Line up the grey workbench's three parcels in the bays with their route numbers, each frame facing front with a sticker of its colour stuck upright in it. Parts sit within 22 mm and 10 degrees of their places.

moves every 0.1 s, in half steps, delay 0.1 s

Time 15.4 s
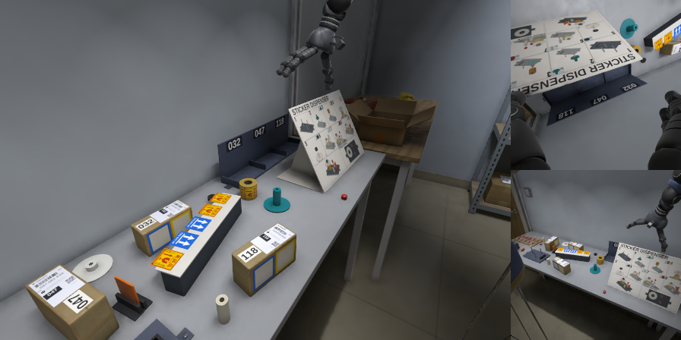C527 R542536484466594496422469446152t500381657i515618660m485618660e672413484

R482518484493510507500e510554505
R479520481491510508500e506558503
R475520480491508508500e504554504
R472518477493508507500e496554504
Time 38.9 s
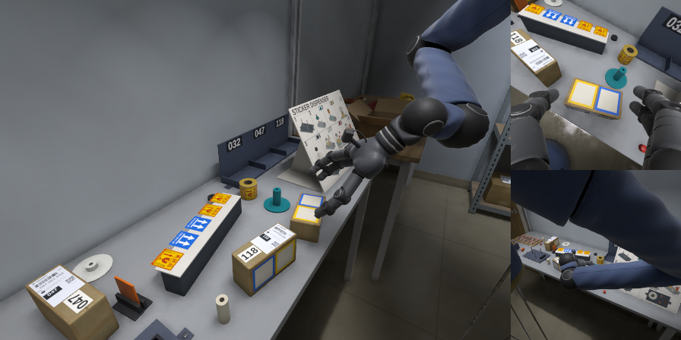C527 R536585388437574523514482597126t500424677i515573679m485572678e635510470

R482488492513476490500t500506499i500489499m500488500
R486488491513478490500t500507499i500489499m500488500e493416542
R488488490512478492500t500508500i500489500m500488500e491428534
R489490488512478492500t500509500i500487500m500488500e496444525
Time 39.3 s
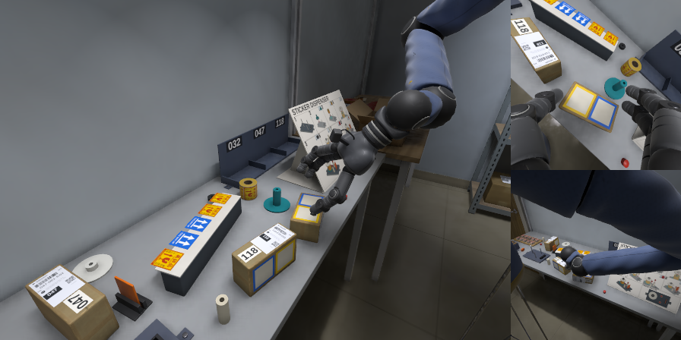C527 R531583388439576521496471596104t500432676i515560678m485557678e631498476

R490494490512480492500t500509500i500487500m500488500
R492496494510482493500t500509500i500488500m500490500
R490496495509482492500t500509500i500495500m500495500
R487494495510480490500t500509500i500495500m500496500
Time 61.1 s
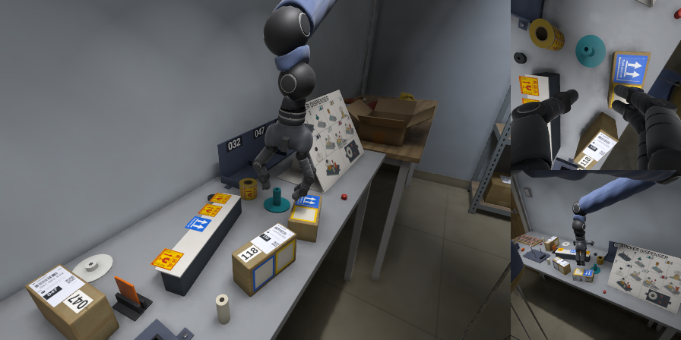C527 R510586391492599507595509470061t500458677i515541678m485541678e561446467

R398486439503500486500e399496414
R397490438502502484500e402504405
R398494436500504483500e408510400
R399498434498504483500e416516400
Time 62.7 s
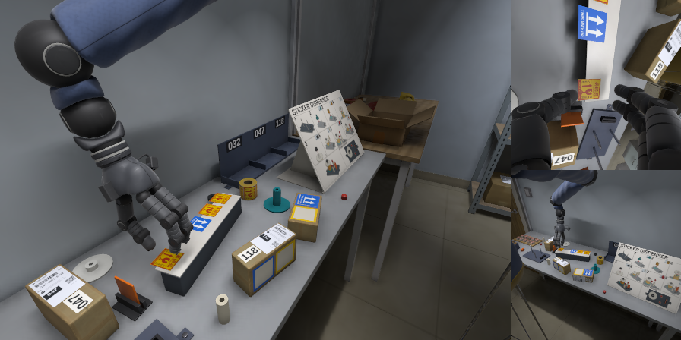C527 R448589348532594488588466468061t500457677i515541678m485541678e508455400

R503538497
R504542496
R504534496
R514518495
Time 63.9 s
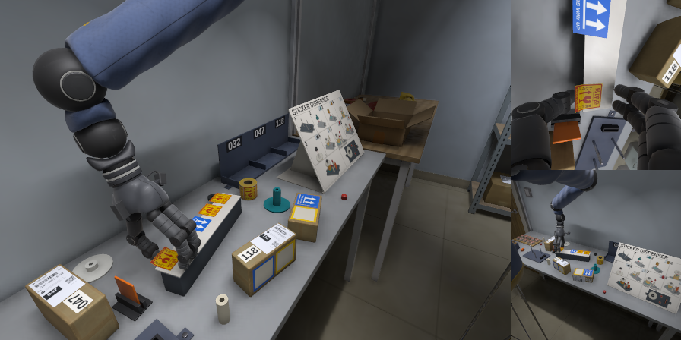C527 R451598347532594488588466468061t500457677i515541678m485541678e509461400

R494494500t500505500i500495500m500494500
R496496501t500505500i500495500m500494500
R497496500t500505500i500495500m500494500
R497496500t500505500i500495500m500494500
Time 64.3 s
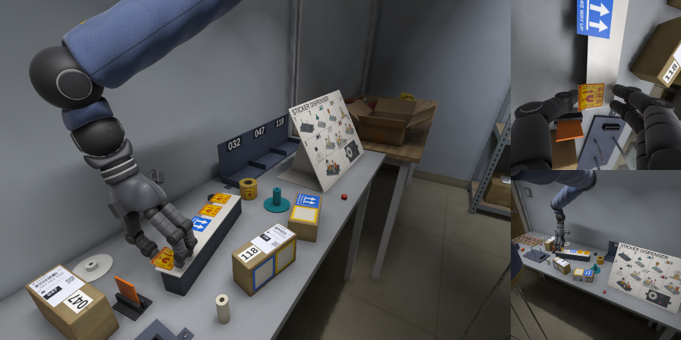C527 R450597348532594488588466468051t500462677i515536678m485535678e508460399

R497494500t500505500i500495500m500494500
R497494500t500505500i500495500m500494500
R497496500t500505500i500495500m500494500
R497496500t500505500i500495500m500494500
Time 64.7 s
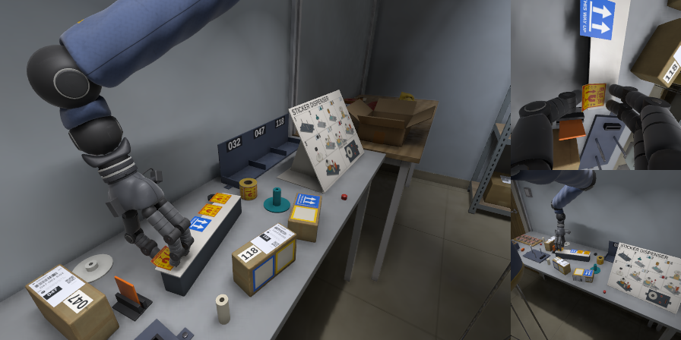C527 R449597348532594488588466468039t500468677i515531678m485528678e508460398

R496496498t500505500i500495500m500494500
R497494497t500505500i500495500m500494500
R499494499t500505500i500495500m500494500
R497496500t500505500i500495500m500494500
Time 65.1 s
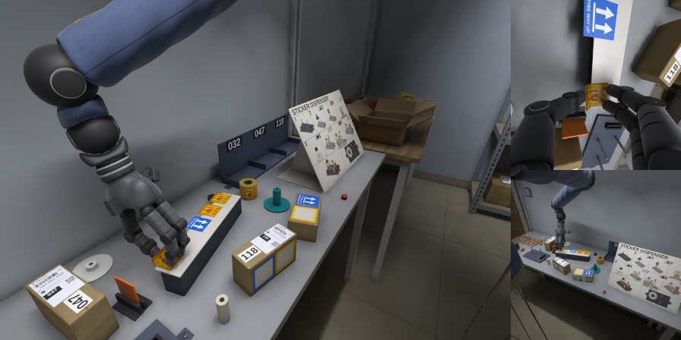C527 R447597349532594488588466468026t500474677i515525678m485522678e508460397

R497496500t500505500i500495500m500494500
R497496497t500505500i500495500m500494500
R497496497t500505500i500495500m500494500
R497498500t500505500i500495500m500494500
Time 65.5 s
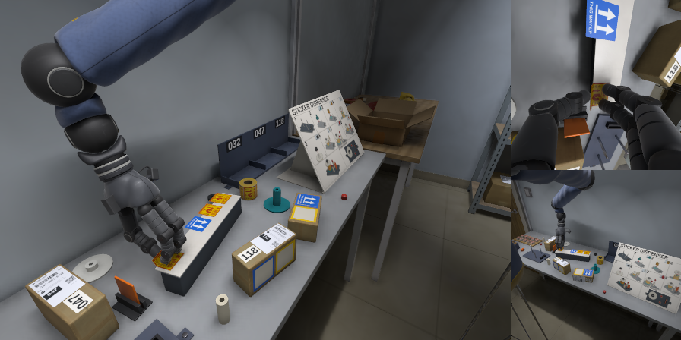C527 R446596349532594488588466468015t500480677i515519678m485515679e507460397

R497500500t500505500i500495500m500494500
R499500499t500505500i500494500
Rt500505500i500494500
R501498499500500500500t500505500i500494500m500498499
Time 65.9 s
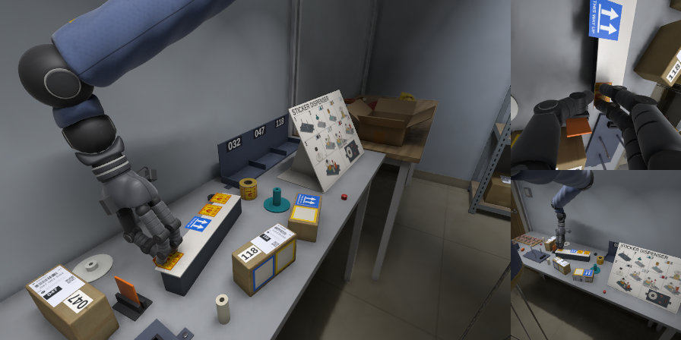C527 R445596349532594488588466468003t500486677i515514678m485509679e507460396

Rt500501500i500499500m500498499
Rt500503498i500498498m500495498
R501498499
Ri500498499
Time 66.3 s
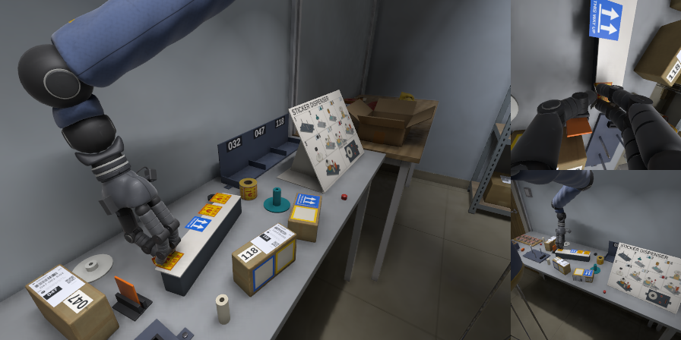C527 R445596349532594488588466468000t500489677i515509678m485508679e507460395

hold
hold
R501492499t500503499
R504486499m500495499
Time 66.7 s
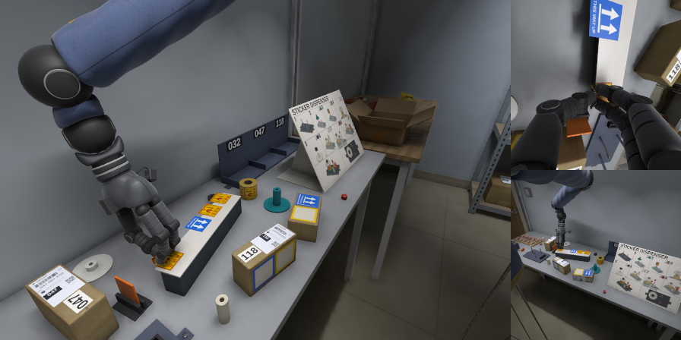C527 R445596349532594488588466468000t500489676i515508677m485508678e507460395

R510476496
R516468493
R517456492m500498499
R517452495
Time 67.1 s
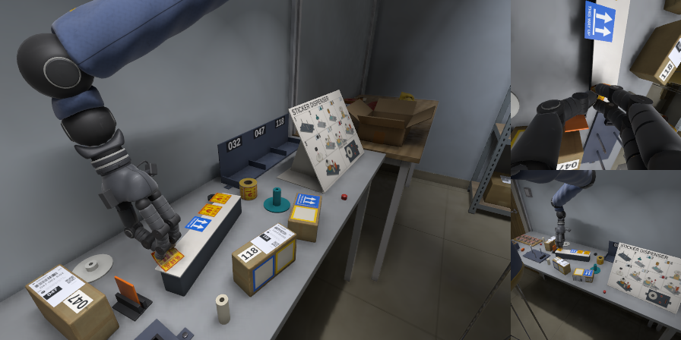C527 R447592349532594488588466468000t500490676i515508677m485505678e508457399

R518454499e498460513
R524460505500500497500m500499500e498454510
R542466518499500496500e508464531
R564472533496500493500
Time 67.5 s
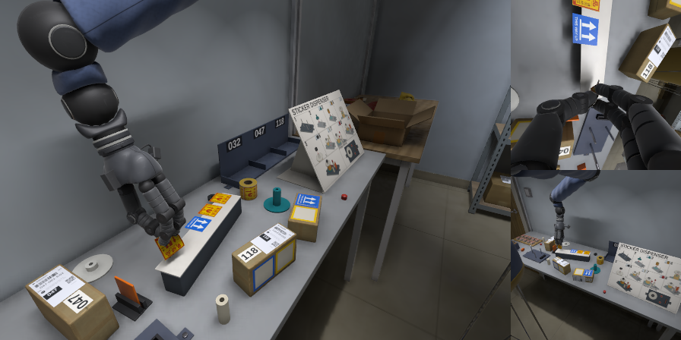C527 R451583349532594488588466468000t500490676i515508677m485505678e509448404

R582474546495502491500
R596474552493502490500i500498499m500498499
R603476554490502490500t500503499
R605478552489504491500
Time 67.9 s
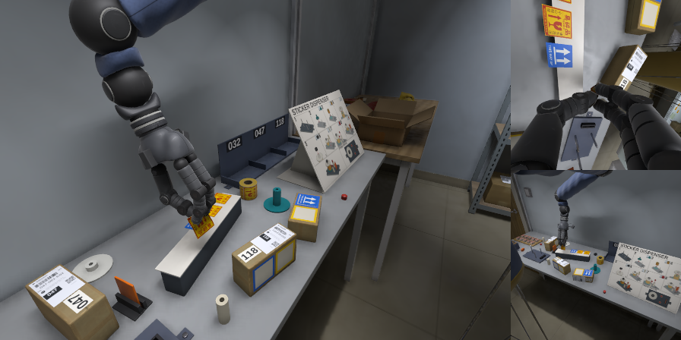C527 R468577358536592484586461468000t500490676i515508677m485505678e518443422

R605486550489504491500
R606494548490502490500e562506579
R608504547492500488500e559510568
R606514545493498487500e552510555
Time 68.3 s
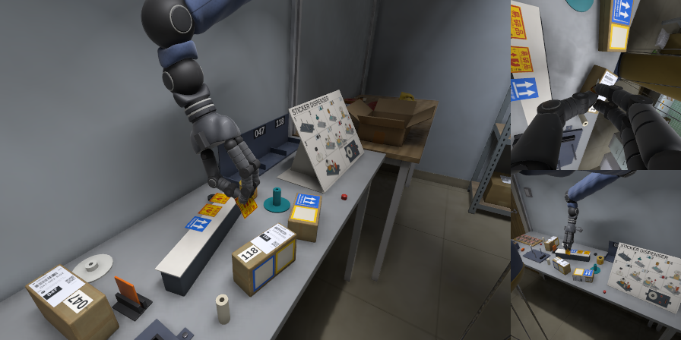C527 R491575369541588477583454470000t500490676i515508677m485505678e534443444

R603524545497496489500e545516545
R599532544502494487500e535520531
R588536538505492487500t500502499
R573536530506492489500
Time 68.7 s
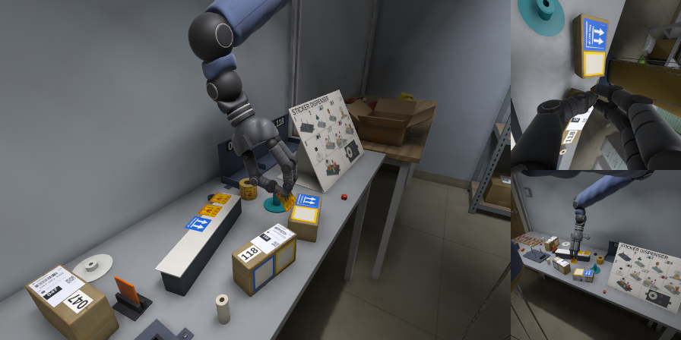C527 R514580379548584476580446473000t500490676i515508677m485505678e545445455

R548534518504492493500
R525534509504494496500
R507532504
R496530501
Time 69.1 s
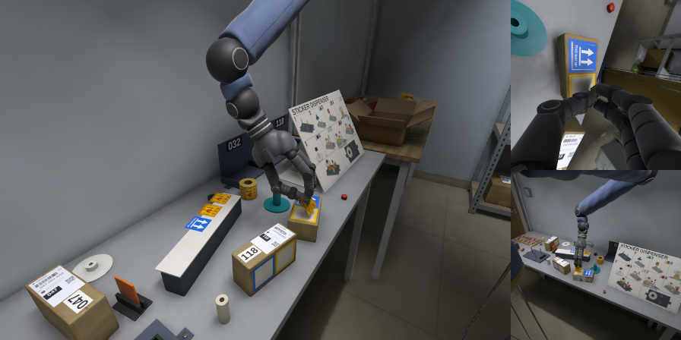C527 R525588385554582481578443475000t500490676i515508677m485505678e546450455

R490524501t500501500
R490518501
R493508501
hold
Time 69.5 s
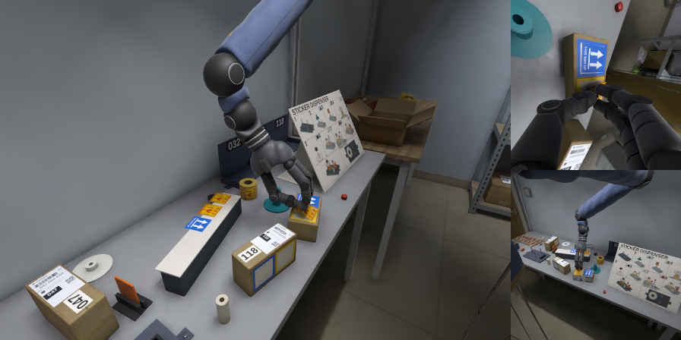C527 R523594386555582482578442475000t500490676i515508677m485505678e544454453

hold
hold
hold
hold
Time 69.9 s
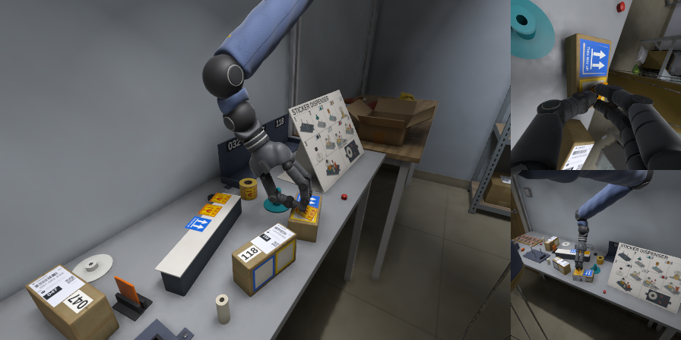C527 R523594386554582482578443475000t500490676i515508677m485505678e544454453

R500498497
hold
hold
R502496496
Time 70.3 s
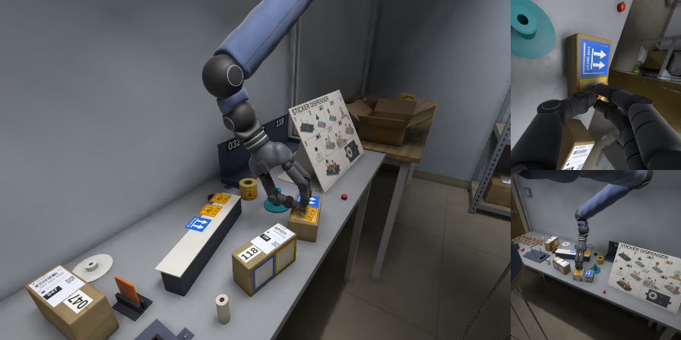C527 R523594386554582482578443475000t500490676i515508677m485505678e543454452

hold
hold
R499498499494496506500t500501500i500499500m500499500
R499496499487490510500t500499500i500501500m500501500
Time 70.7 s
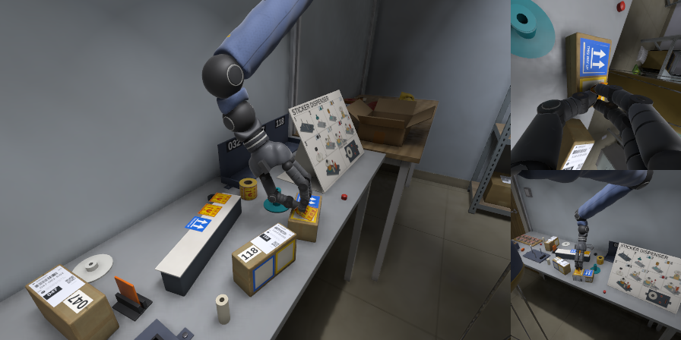C527 R523594386554582482578443475000t500490676i515508677m485505678e543454452

R501496501486484511500t500497500i500502500m500502500
R503496500488478514500t500496500i500504500m500504500
R504498499491480514500t500495500i500505500m500505500e504486507
R504496496495486513500t500494500i500506501m500508500
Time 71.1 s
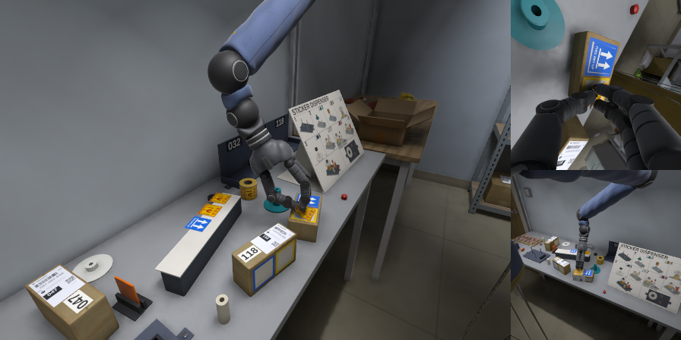C527 R522594386550584480585448490000t500487676i515509677m485507678e547452456

R506494497500492511500t500495500i500503501
R509492497501498510500t500496500i500502501
R511494497503500509500
R511494497504500507500
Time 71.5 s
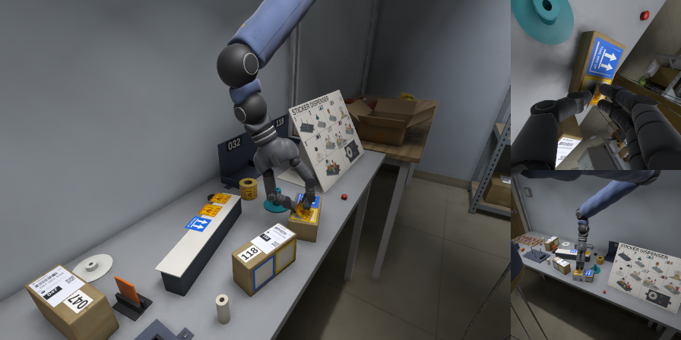C527 R523594386544588482589455497010t500481676i515514678m485514678e549449458

hold
hold
Rt500501500
hold
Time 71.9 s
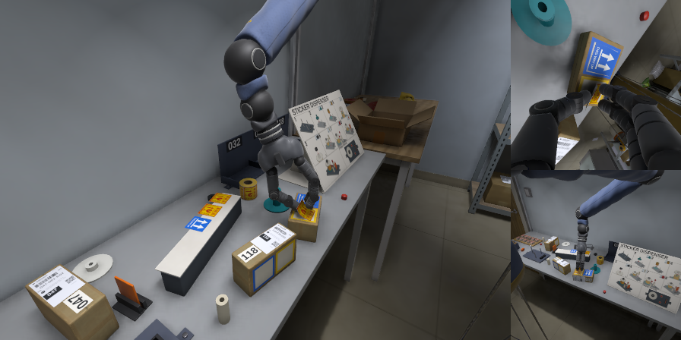C527 R524593386541590484591458496012t500480676i515515678m485515678e551449459

Rt500502500
hold
R504498499
hold
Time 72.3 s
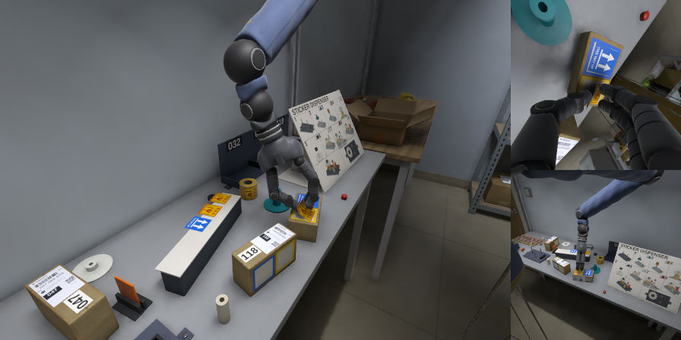C527 R524593386541590484591458496010t500482676i515515678m485515678e551449459

hold
R501498499
hold
hold
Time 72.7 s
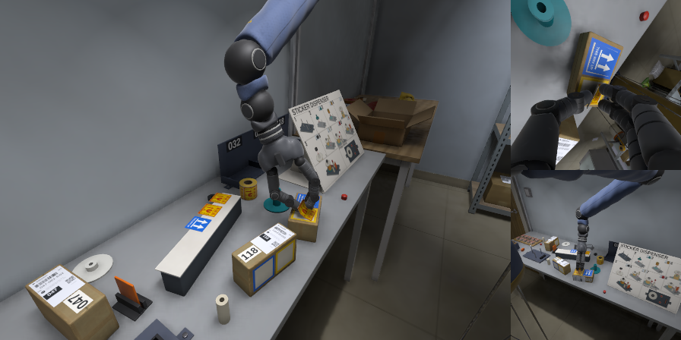C527 R525593386541590484591458496010t500482676i515515678m485515678e551449460

hold
R502498496503496509500t500501501
R503498494504490518500
R507498493506482527500
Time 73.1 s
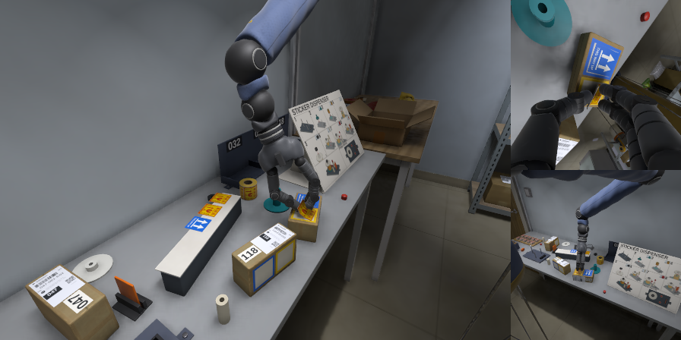C527 R525594386539591485592460497010t500483677i515515678m485515678e552448460

R507500493512478536500
R509502492513484543500e549518534
R510502493511494547500t500499500e571536546
R510504496509498544500t500499499e564530539
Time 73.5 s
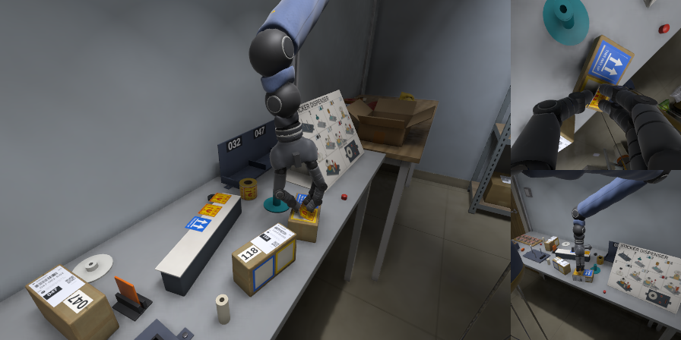C527 R525594385517599496598484508009t500484677i515515678m485515678e558448465

R507504496507500537500e545520524
R504504496505500523500e531514518
R502506496504500513500
R502508496501502507500i500501500
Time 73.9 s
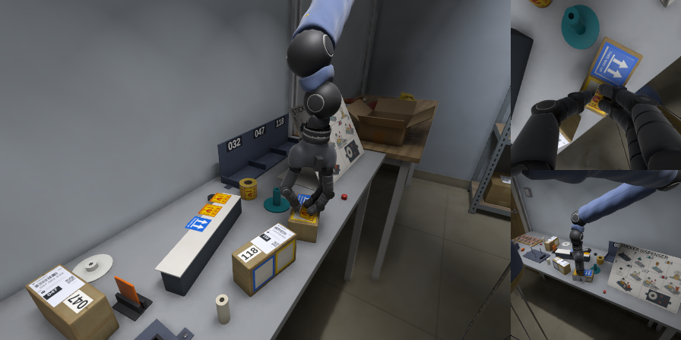C527 R526595385491600502599509509010t500482677i515514678m485515678e567453470

R502510496500502506500
R501508499i500503501m500502501
hold
Rt500503499i500501501m500501501
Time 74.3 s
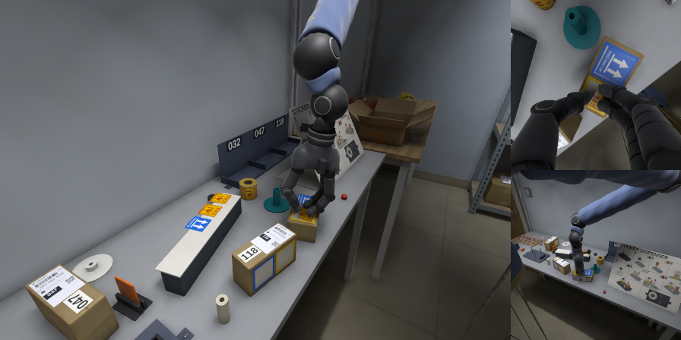C527 R526596385487599503599513508009t500481677i515513677m485513677e568454471

Rt500505498i500500501m500499500
Rt500504498m500500501
R496506498t500500499i500504501m500504501
R492504497t500493500i500511502m500511502
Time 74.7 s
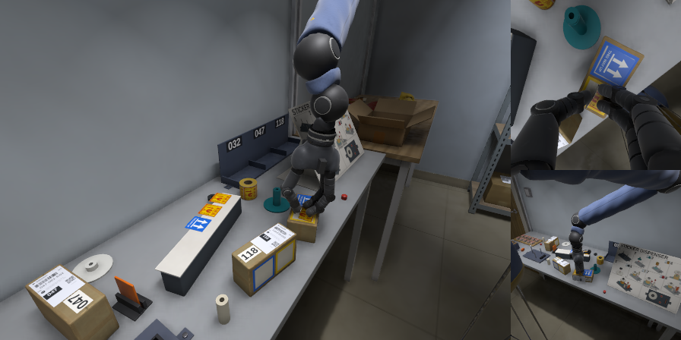C527 R526596385487599502599513508008t500482677i515512677m485512676e568454471

R489504497t500488500i500516501m500516501
R489502497t500487501i500517502m500516502
R492502497t500489501i500517503m500517503
R492500497t500491500i500517504m500518504
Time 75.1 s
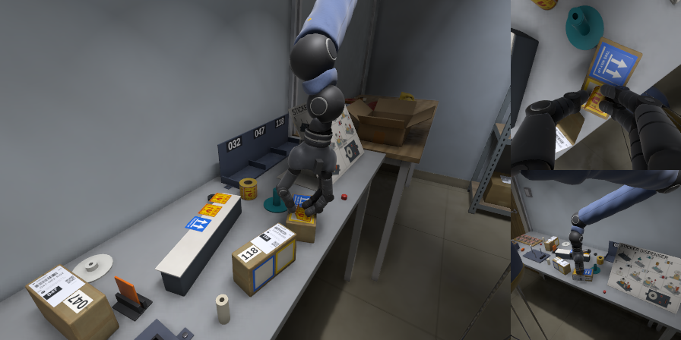C527 R524597385487599502599513508020t500475676i515518675m485517675e567454470

Rt500494500i500517504m500519505
R503504497t500500499i500514503m500516504
Rt500503500i500512503m500514504
Rm500514504
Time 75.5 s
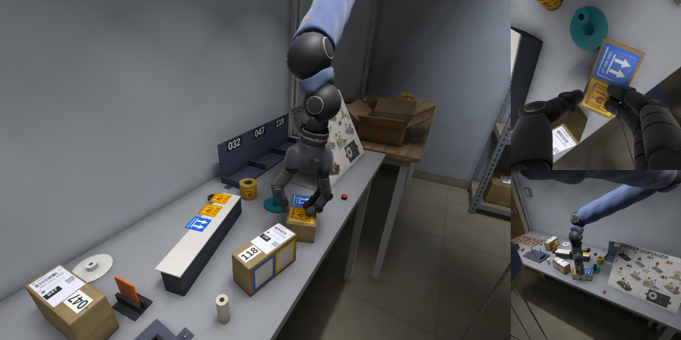C527 R522596385487599503599513508037t500467677i515528677m485526676e567454470

hold
R507506499
R504500499m500513504
R501492499500502500500
R496494498499516501500i500506502m500511503
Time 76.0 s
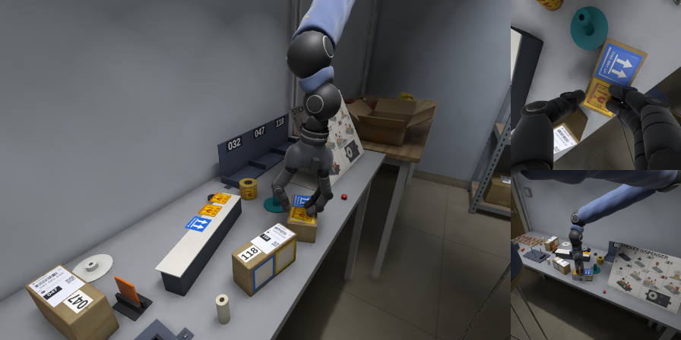C527 R522595385487599502599513508039t500470677i515532678m485530678e567453470

R489498500499530501500i500497500m500507501
R490508498499522501500i500492499m500502500
R494514497500508500500i500491498m500498500
R499514499m500495500
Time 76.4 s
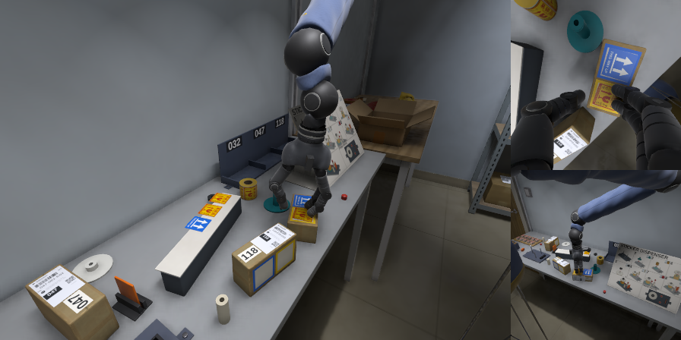C527 R521595385487599503599513494044t500470677i515535680m485539680e567454470

R499510499m500494500
R496502498m500492500e500498500
R494494500501504504500m500491500
R486494505500518503500m500491500
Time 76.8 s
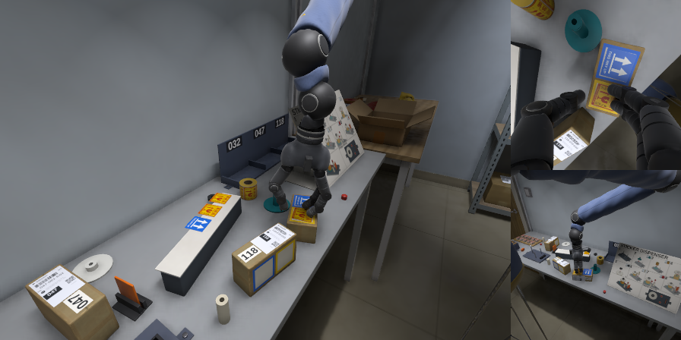C527 R520595385488599502599512493040t500470677i515529678m485536679e566453469

R481498509497530503500m500495499
R487506507499524501500m500498499
R497510503
R500508500m500501500
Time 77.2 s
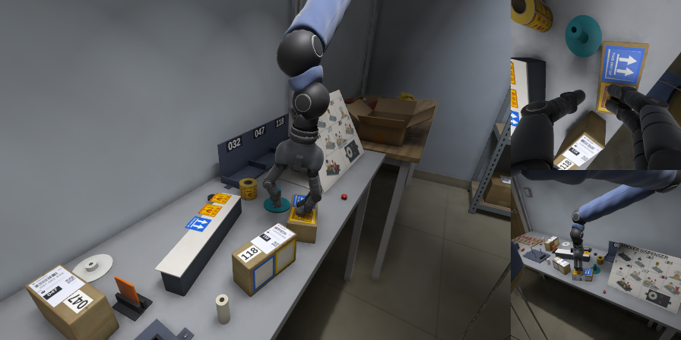C527 R517595387487599503597513478036t500470677i515529678m485528678e566454469

R499504499
R500494500m500502501
R501480499i500501501m500502501
R513464496500508503500
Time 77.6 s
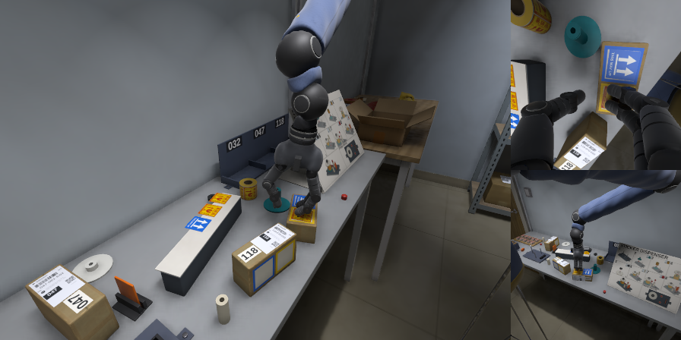C527 R517595387487599503596513477036t500470677i515529678m485528678e566454469

R520454495500516503500
R516468496
hold
R500498497
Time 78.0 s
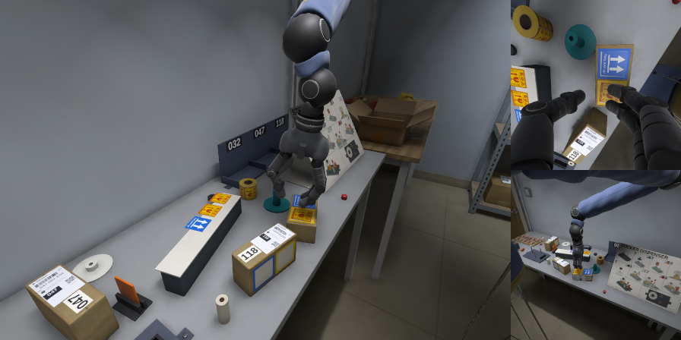C527 R519588387486599504594515470036t500470677i515529678m485529678e568451471

hold
hold
hold
R506496494499506501500t500492500i500508500m500508500
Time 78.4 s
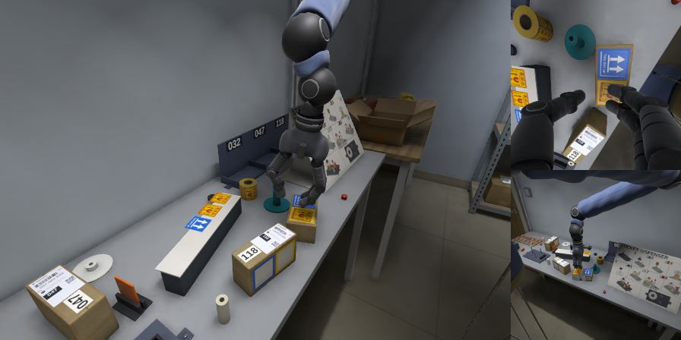C527 R519588387486599504594514470036t500470677i515529678m485529678e568451471

R509494495498512504500t500483500i500516500m500516500e513500507
R514490495498520507500t500476500i500523500m500524500e518502510
R520488495497526511500t500473500i500527500m500527500e531508515
R523490495495532515500t500472500i500528500m500528500e538510519
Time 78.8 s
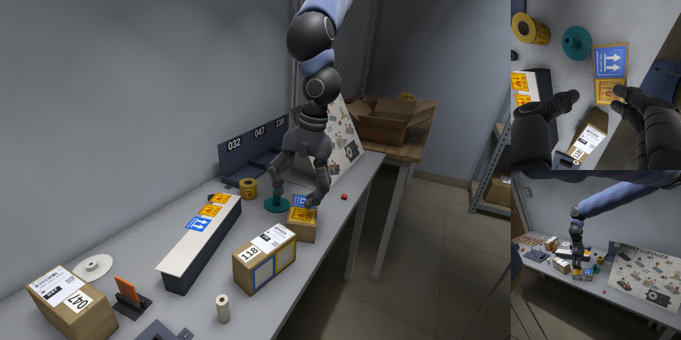C527 R521587387484599504591517462064t500456677i515542679m485542679e570451472

R526490495494536517500t500474499i500528499m500528499
R526490495494538517500t500472499i500526499m500526499
R524492496492536518500t500476499i500524498m500524498
R523496498492536518500i500517498m500517498
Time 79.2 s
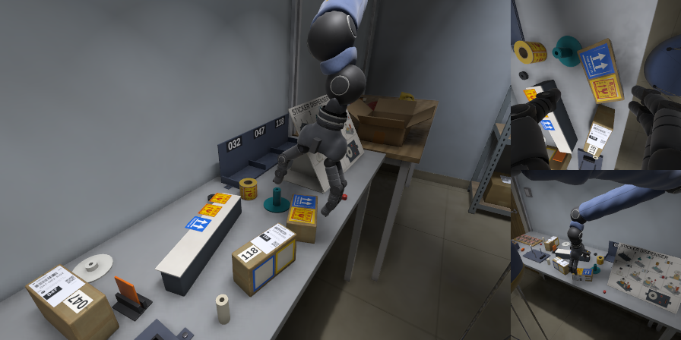C527 R525585386473596506575525439131t500423677i515576679m485576679e576454475

R521496499491536520500i500509499m500509499
R521498496490536521500t500497499
R523498498488536519500t500499499e566526523
R523500498488534519500e573526525
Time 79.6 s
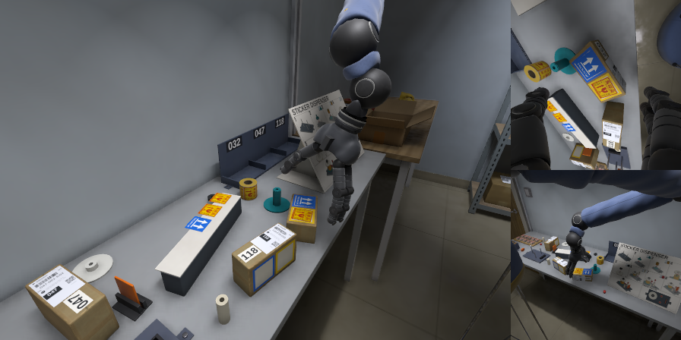C527 R530585386462592509551529419152t500407676i515593677m485593677e586460479

R520500498487532521500e593530525
R517500498488530519500e596532525
R514500498487526518500e597526521
R510500496488522517500e598528520
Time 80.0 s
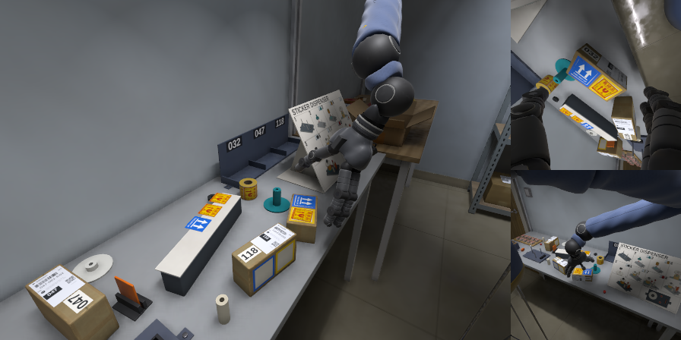C527 R534586387451587512525527407152t500406675i515593677m485593677e600466482

R509500497490518515500e600536513
R506498497491516514500e596542508
R504498499491514514500e583544501
R503500500490514515500e569548495
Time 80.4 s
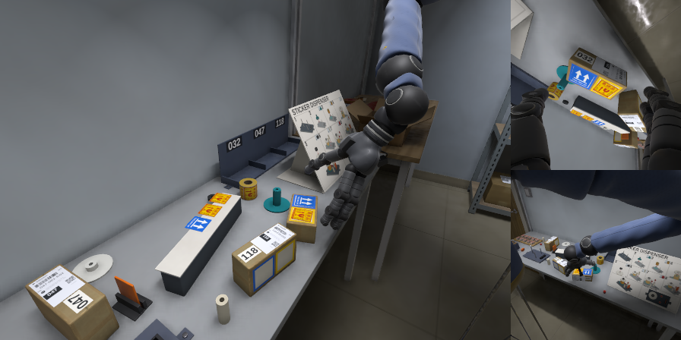C527 R536587387445582514507521403152t500406675i515593677m485593677e617474484

R503500500488516517500e557552490
R503500503488516517500
R504502502491516517500
R506504500490518518500
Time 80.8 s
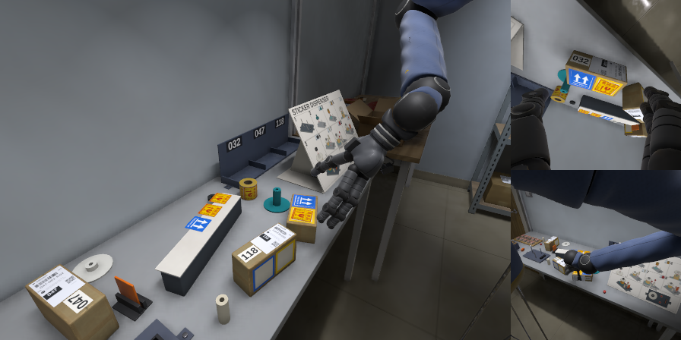C527 R538587387440578515492513401152t500406675i515593677m485593677e627484482

R507506502488520519500
R504506502490516518500
R503502500494512514500
hold
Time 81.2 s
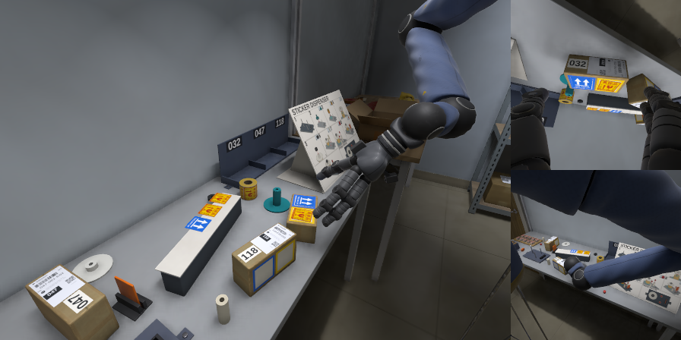C527 R539589388433573516478502402152t500406675i515593677m485593677e630495478

R500498494
hold
hold
hold
